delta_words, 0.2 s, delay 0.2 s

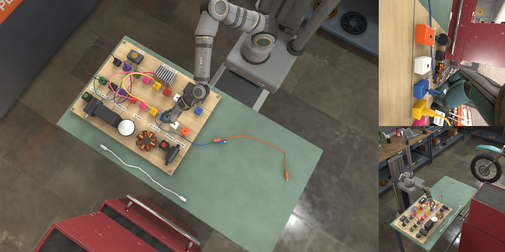R -111 1104 318, -73 65 20, -30 -3 -95, 1, tips 13 31 103, 14 50 105, 5 38 53. Base. Camera 1159, 0 97 24, 100 0 0

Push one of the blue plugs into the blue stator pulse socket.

R down 7 away 2 ccw 10 close 1t502517493i502484493m500500500 B500500500
